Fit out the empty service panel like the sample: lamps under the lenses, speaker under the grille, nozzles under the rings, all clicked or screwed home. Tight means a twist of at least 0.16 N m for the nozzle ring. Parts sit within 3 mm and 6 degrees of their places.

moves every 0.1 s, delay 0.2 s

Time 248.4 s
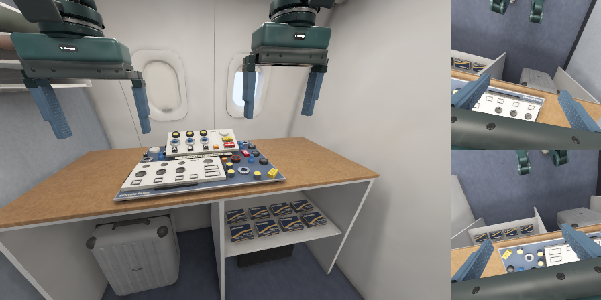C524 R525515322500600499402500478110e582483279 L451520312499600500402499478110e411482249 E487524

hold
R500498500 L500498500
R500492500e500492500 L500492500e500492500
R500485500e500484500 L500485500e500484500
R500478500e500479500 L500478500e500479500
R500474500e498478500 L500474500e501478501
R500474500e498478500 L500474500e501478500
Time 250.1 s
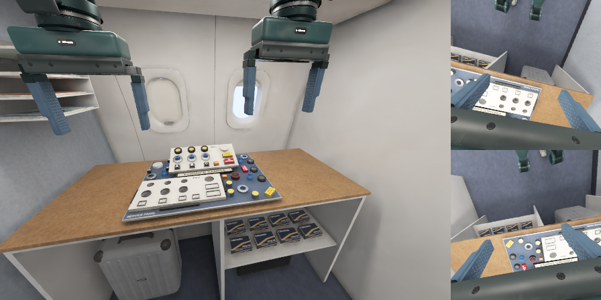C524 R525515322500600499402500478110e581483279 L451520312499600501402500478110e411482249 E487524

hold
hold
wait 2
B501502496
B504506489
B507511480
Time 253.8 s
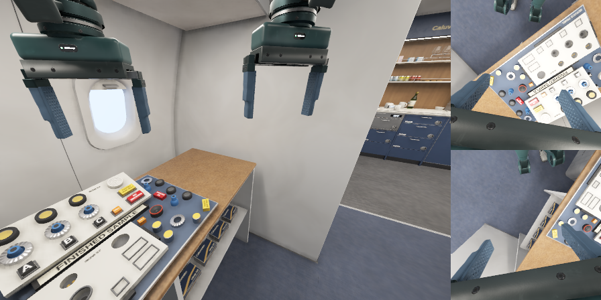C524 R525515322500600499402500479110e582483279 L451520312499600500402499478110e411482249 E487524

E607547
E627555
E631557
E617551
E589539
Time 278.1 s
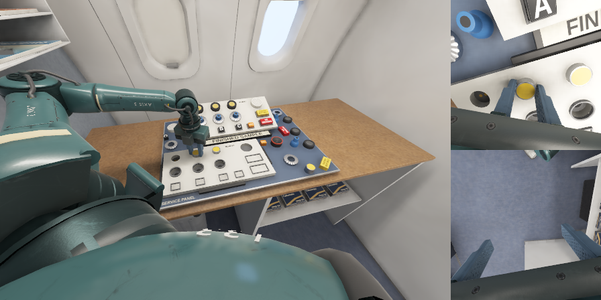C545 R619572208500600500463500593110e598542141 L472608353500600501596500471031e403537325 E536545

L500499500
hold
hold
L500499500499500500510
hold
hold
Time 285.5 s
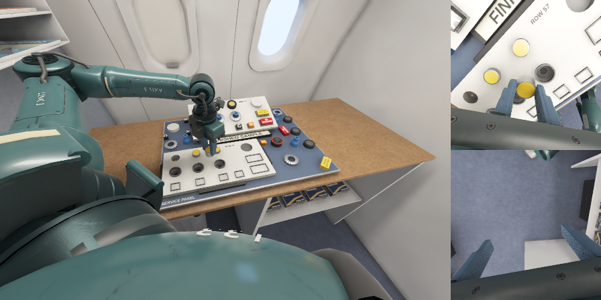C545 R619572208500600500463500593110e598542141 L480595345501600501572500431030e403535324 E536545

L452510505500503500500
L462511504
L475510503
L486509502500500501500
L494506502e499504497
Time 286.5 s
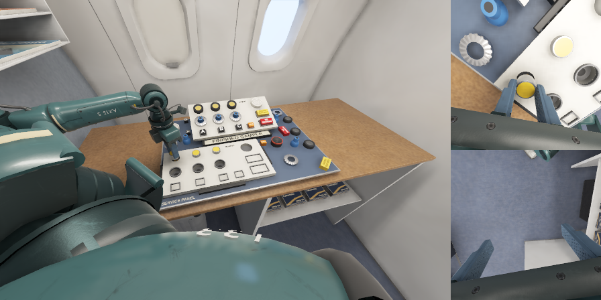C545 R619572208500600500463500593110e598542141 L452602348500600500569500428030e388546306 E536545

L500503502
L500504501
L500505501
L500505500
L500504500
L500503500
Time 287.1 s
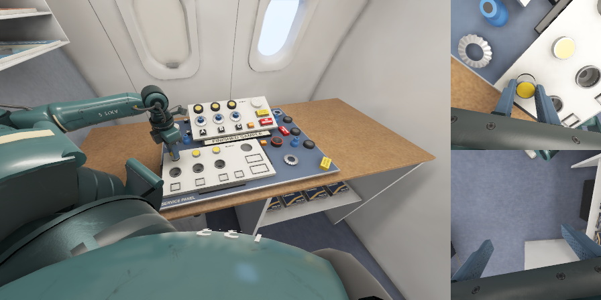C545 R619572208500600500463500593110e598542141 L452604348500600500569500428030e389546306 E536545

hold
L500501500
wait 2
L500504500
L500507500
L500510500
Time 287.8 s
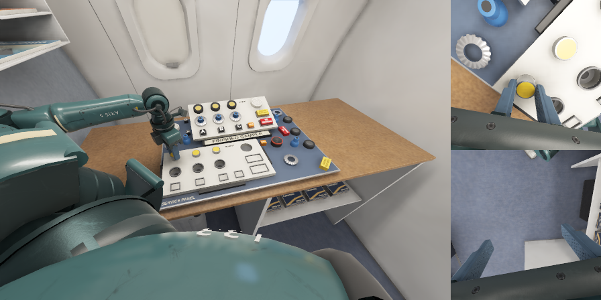C545 R619572208500600500463500593110e598542141 L452605348500600500569500428030e389546306 E536545

L500511500
L500513500
L500515500
L500514500
L500514500
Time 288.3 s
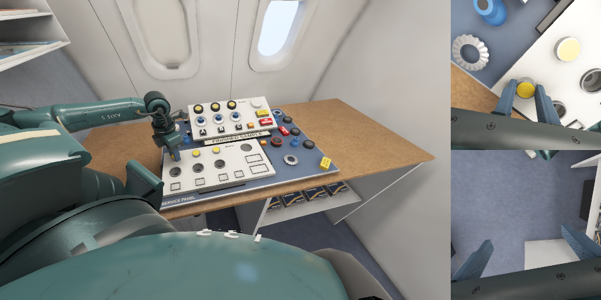C545 R619572208500600500463500593110e598542141 L452607349500600501569501428030e389545307 E536545

L500514499
hold
hold
L500509499
L500505499
L500502499
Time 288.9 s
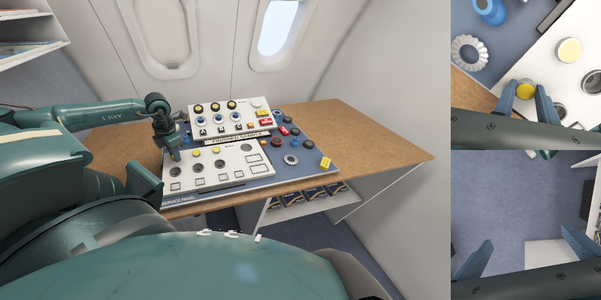C545 R619572208500600500463500593110e598542141 L452608349500600501569501428030e389545308 E536545

L500500499
L500499500
hold
hold
L500499500500500500510
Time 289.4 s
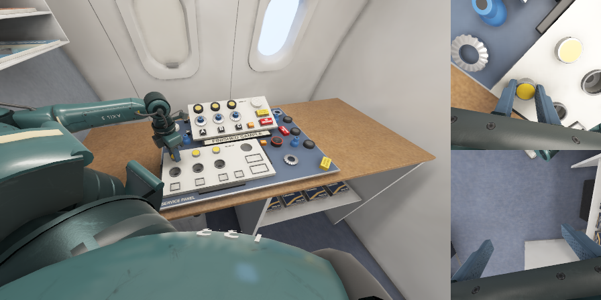C545 R619572208500600500463500593110e598542141 L452608348500600501569500428030e389545307 E536545

hold
hold
hold
hold
hold
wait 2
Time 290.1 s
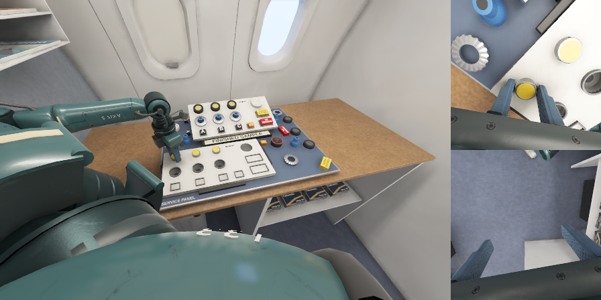C545 R619572208500600500463500593110e598542141 L452608348500600501569500428040e389545307 E536545

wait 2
L500493499500500500520
L502486500
L513482502500501500500
L526482506
L541483510500502500500
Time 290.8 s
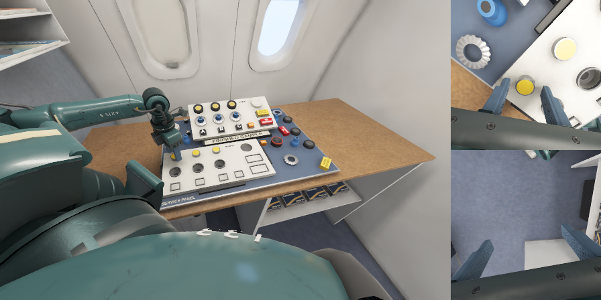C545 R619572208500600500463500593110e598542141 L454603349500600501569500428059e390545308 E536545

L551485513500503500500
L556489514500504500500
L559491514500505500500e549472541
L560493514500505500500e553474536
L560494515501505500500e557479531
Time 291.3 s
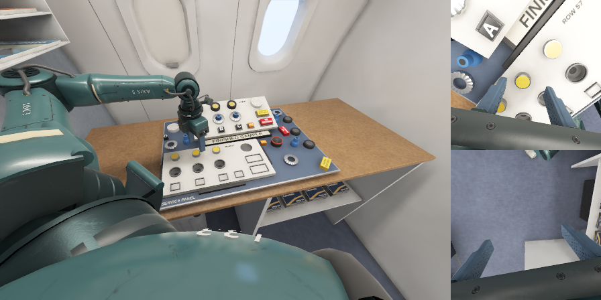C545 R619572208500600500463500593110e598542141 L480596354500600500565500424060e409532329 E536545

L560497515500505500500e559485526
L560498515500506499500
L561500515500506499500
L561501515500506499500
L561503515500505499500
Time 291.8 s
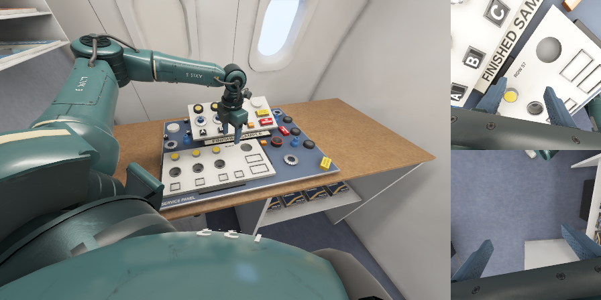C545 R619572208500600500463500593110e598542141 L512594362500600500557500418060e440525342 E536545

L560504515501505499500
L558507514501505500500
L555508514501504500500
L547510512501503500500
L537511510501502499500
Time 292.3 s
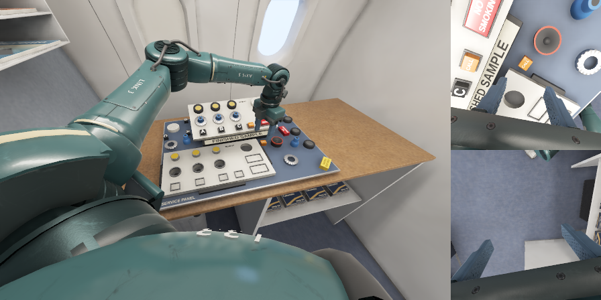C545 R619572208500600500463500593110e598542141 L544597368500600499549499413060e474529342 E536545

L524510507
L514508505501501500500
L506505503
L502502501
L500500501
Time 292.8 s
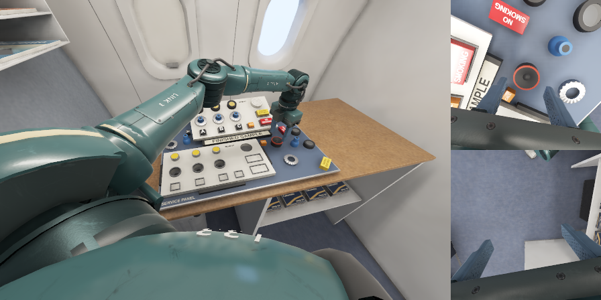C545 R619572208500600500463500593110e598542141 L556601371500600500547500412060e489535337 E536545

hold
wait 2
L500505501
L501511501
L501516500499500499500
L501516500
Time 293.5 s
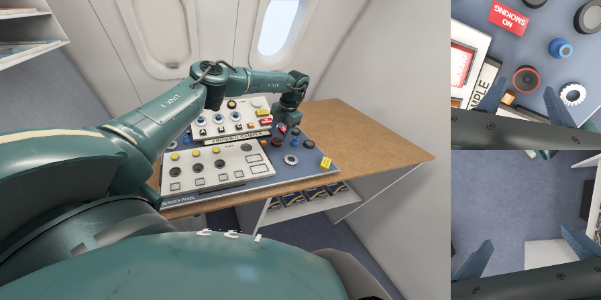C545 R619572208500600500463500593110e598542141 L557604371500600500547500412060e490536337 E536545

L500512500500500500500
L500508500
L500504500
hold
hold
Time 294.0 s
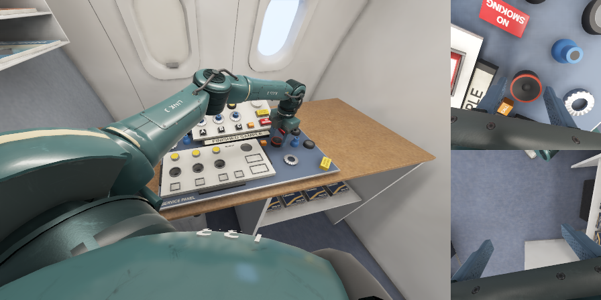C545 R619572208500600500463500593110e598542141 L557609371501600499547499412060e490540337 E536545

L500500500500500500460
L500500500500500500460
L500500500500500500460
L500500500500500500460
L500500500500500500490
L500500500500500500490
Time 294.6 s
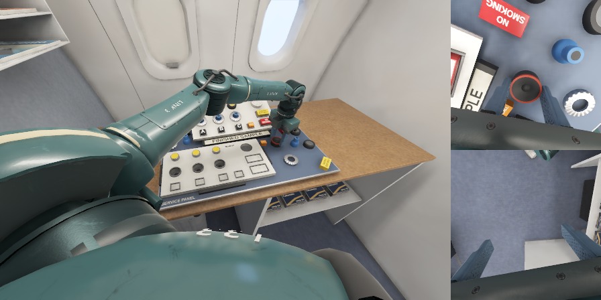C545 R619572208500600500463500593110e598542141 L557609371501600499547499412047e490540337 E536545

L500500500500500500490
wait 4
L500494500
L497487499
L488480496
L476478493
L463480490e454476514
L453486486e445478512
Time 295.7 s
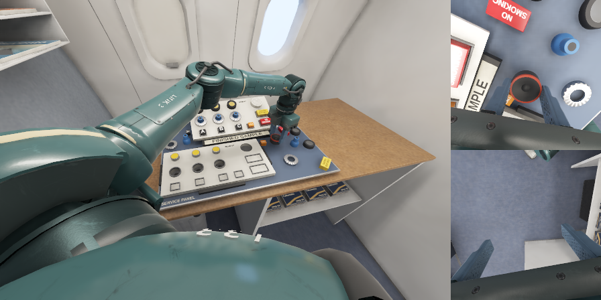C545 R619572208500600500463500593110e598542141 L552602370501600500547500412047e482534340 E536545

L449493484e444485509
L452500485e449493505
L460505488e459498502
L469508491e469500500
L481509495
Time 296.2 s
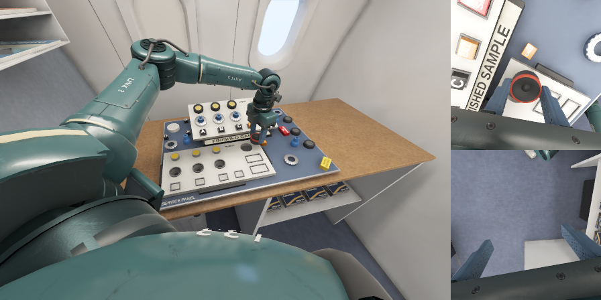C545 R619572208500600500463500593110e598542141 L528599363501600500547500412047e456527344 E536545

L491508497
L497505499
L499503500
hold
hold
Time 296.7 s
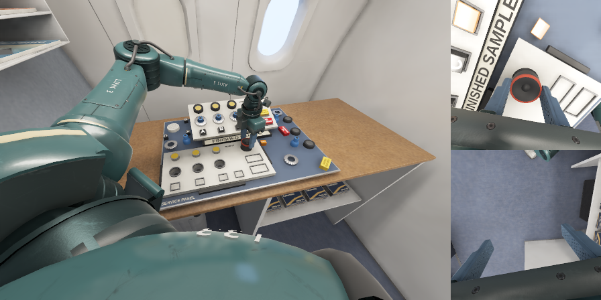C545 R619572208500600500463500593110e598542141 L523602362501600500547500412047e451528344 E536545

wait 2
L500501501
L500503501
L500504500
L500504500
L500504500
L500504500
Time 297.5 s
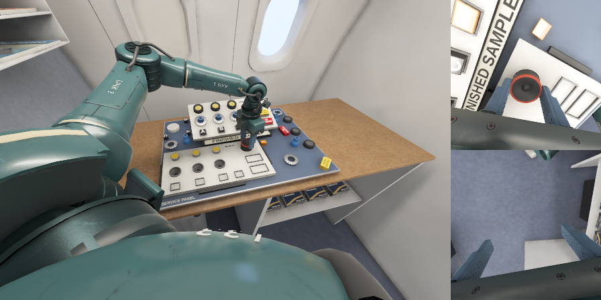C545 R619572208500600500463500593110e598542141 L523604362501600500547500412047e451529344 E536545

L500504500
L500504500
L500504500
L500504500
L500504500
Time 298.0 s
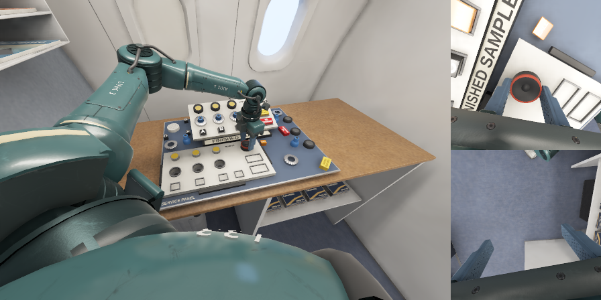C545 R619572208500600500463500593110e598542141 L523606362501600500547500412047e451530345 E536545

hold
L500501500
hold
hold
L500500500500500500511
hold
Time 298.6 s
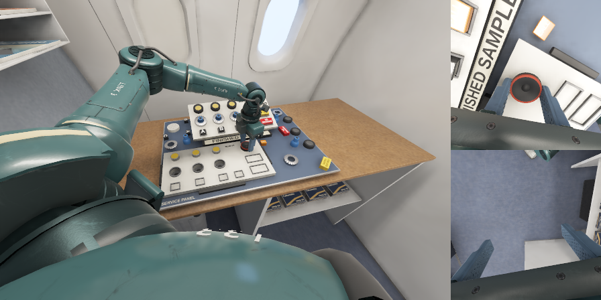C545 R619572208500600500463500593110e598542141 L523607362501600500547500412047e452530345 E536545

hold
hold
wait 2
L500494500
L501488500
L508485503500502500500
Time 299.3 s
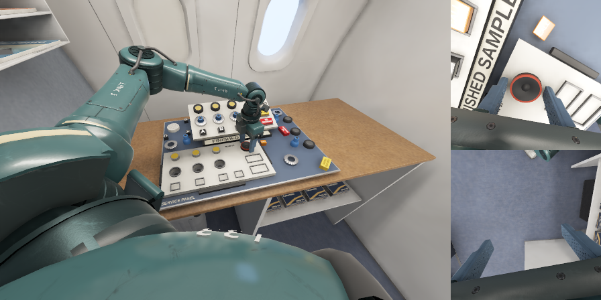C545 R619572208500600500463500593110e598542141 L523606362501600500547500412058e451530345 E536545

L515485507500505500500
L521487511500509500500
L523490512500513500500
L524494512500515500500
L523497511500515500500
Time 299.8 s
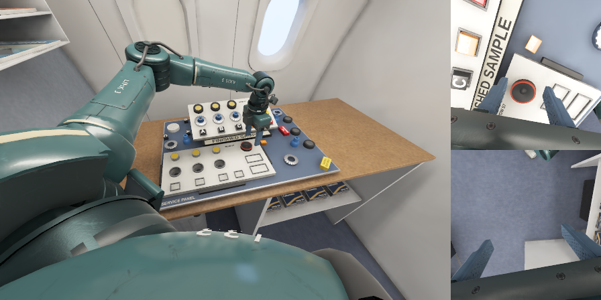C545 R619572208500600500463500593110e598542141 L530599366500600500536500407058e459528344 E536545

L520501510500513500500
L518503509500511499500
L514505507500507499500
L509506505501503500500
L504504503501501500500
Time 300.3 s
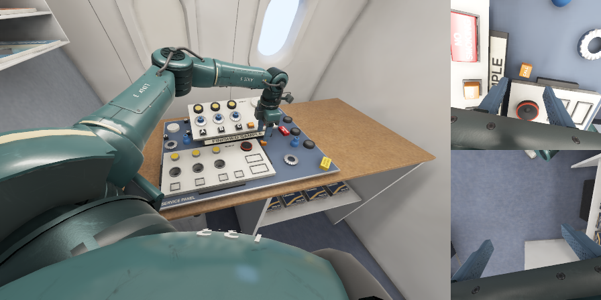C545 R619572208500600500463500593110e598542141 L541600370501600499515499401058e471531343 E536545

L501502501
L500501501500500500500
hold
hold
hold
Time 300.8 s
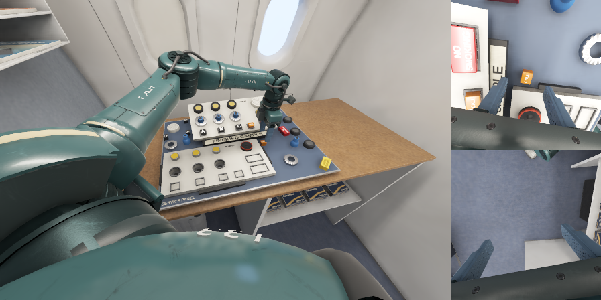C545 R619572208500600500463500593110e598542141 L542601371501600499514499401058e473532343 E536545

L500500500500500500475
hold
hold
hold
hold
hold
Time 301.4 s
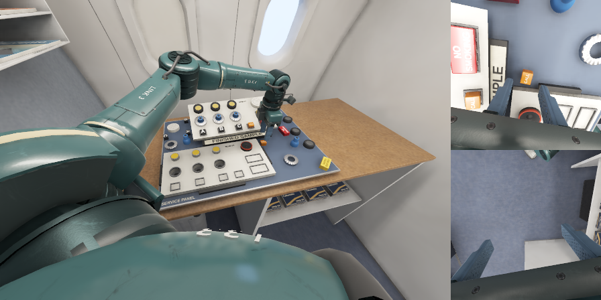C545 R619572208500600500463500593110e598542141 L542601371501600499514499401034e473532343 E536545

L500503499
L501509499500501500500
L501516500
L501520500501501500500
L501519499
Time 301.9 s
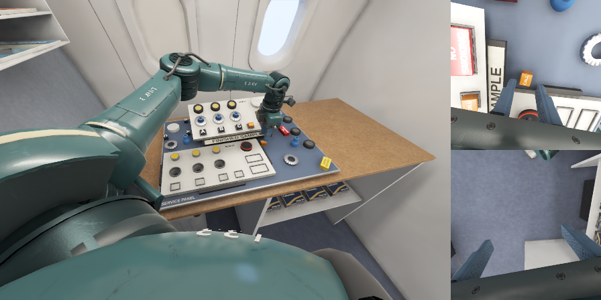C545 R619572208500600500463500593110e598542141 L542605371501600499513499401033e473534343 E536545

L501513499
L500507500
hold
hold
hold
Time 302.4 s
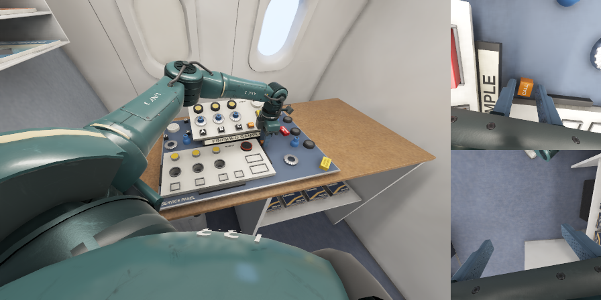C545 R619572208500600500463500593110e598542141 L542611371501600500513500401033e474537343 E536545

L500500500500500500468
hold
hold
hold
hold
hold
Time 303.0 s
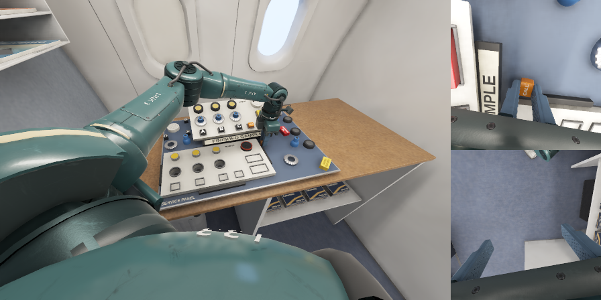C545 R619572208500600500463500593110e598542141 L542611371501600500513500401019e474537343 E536545

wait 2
L500494500
L500487500
L498480497e495485500
L494477491
L486478480499499500500
L479482469499498500500
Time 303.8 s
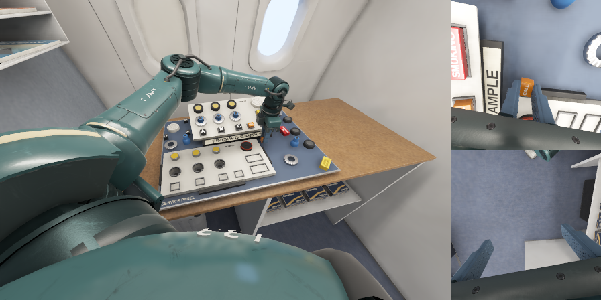C545 R619572208500600500463500593110e598542141 L541603369501600501513500401019e471531343 E536545

L472488460500497500500
L469493455500497500500
L468498453499496500500
L468501452498496500500
L470504454499496501500e473496497
